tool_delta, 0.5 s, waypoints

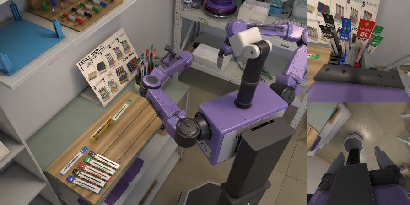R 373 969 1179, 0 100 0, 90 0 43, 94. L -1 1075 1337, -75 42 51, 56 0 83, 24. Base. Camera 1265, -1 73 68, 100 1 0

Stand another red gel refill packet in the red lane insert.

R500500500 L493500504500500500491 B500500500
